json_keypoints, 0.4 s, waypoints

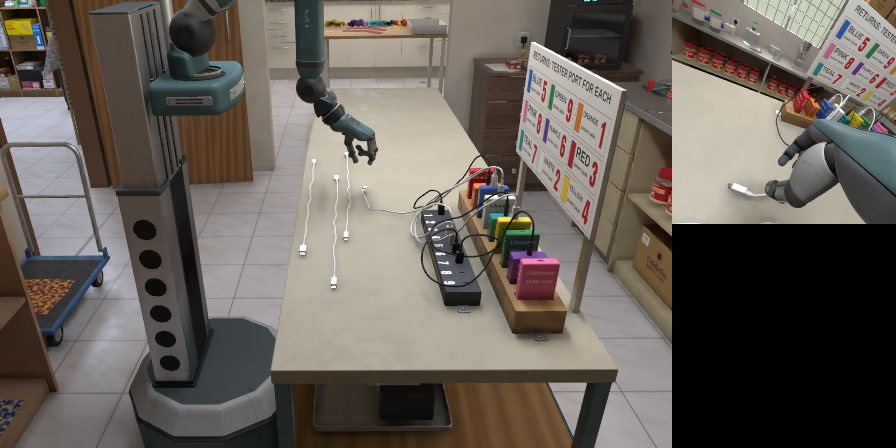R 483 -26 114, 11 21 -97, 91 -41 1, 14, tips 15 26 124, 15 67 125, 6 44 75. Base. Camera 437 -1443 639, -2 89 -45, 100 1 -1
{"arm": {"points": [469.5, -51.4, 230.2, 467.1, -19.4, 113.4, 498.3, -33.5, 113.9], "thumb": [14.8, 26.1, 124.3], "index": [15.2, 67.1, 125.4], "middle": [6.2, 43.5, 74.6]}, "base": [0.0, 0.0, 0.000]}

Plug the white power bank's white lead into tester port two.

{"arm": {"points": [478.3, -32.0, 195.1, 468.6, -7.6, 76.7, 501.3, -18.1, 76.9], "thumb": [14.9, 25.9, 124.4], "index": [15.0, 67.5, 125.4], "middle": [6.5, 43.4, 74.7]}}
